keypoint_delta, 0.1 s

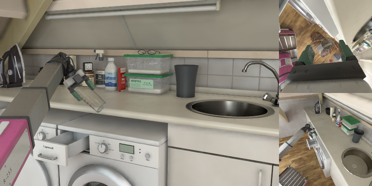R -254 228 1342, 59 80 6, 65 -52 55, 73. Camera 1281, 0 17 99, 100 0 0

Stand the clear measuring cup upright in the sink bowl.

R547472488469508517478524499
